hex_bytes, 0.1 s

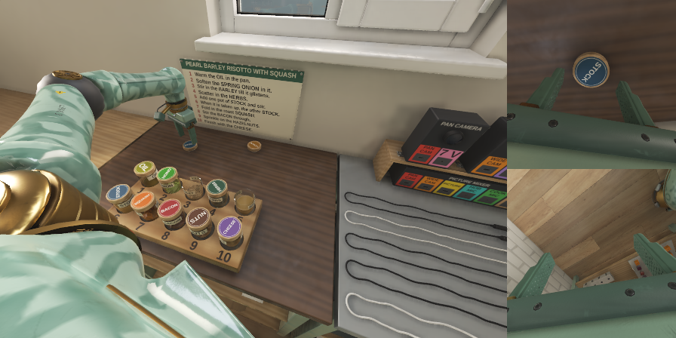R 423 585 -518, 1 100 0, -77 1 64, 110. L -261 438 616, 1 100 1, -77 0 64, 72. Base. Head 40 45. Camera 1314, 0 71 71, 100 0 0

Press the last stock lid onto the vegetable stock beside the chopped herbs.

8008008008008008000008027FE86B7F580A800578800800800800800
